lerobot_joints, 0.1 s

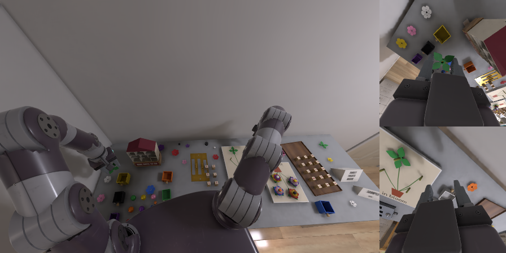R joints 52 66 10 58 1 47 -84, 388 -601 110, 0 1 -100, 52 -85 -1, 54. L joints 12 25 13 116 -1 26 11, 400 262 226, 1 1 -100, 39 -92 0, 44. Torso joints 824. Base. Head -17 50. Camera 16 -25 876, 62 -19 -77, -30 -96 0
{"right_j1.pos": 51.8, "right_j2.pos": 66.0, "right_j3.pos": 9.9, "right_j4.pos": 57.9, "right_j5.pos": 0.8, "right_j6.pos": 46.6, "right_j7.pos": -83.8, "right_grip.pos": 58, "left_j1.pos": 12.2, "left_j2.pos": 24.9, "left_j3.pos": 12.5, "left_j4.pos": 116.1, "left_j5.pos": -0.5, "left_j6.pos": 25.6, "left_j7.pos": 11.4, "left_grip.pos": 47, "t1.pos": 824.4, "forward.pos": 0.0, "left.pos": 0.0, "turn_left.pos": 0.0, "pan.pos": -17.2, "tilt.pos": 49.8}

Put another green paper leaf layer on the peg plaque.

{"right_j1.pos": 51.6, "right_j2.pos": 66.1, "right_j3.pos": 9.9, "right_j4.pos": 57.8, "right_j5.pos": 0.7, "right_j6.pos": 46.6, "right_j7.pos": -83.6, "right_grip.pos": 58, "left_j1.pos": 12.1, "left_j2.pos": 26.0, "left_j3.pos": 17.3, "left_j4.pos": 120.1, "left_j5.pos": -0.7, "left_j6.pos": 16.3, "left_j7.pos": 11.7, "left_grip.pos": 47, "t1.pos": 824.3, "forward.pos": 0.1, "left.pos": 0.0, "turn_left.pos": 0.0, "pan.pos": -17.1, "tilt.pos": 49.8}
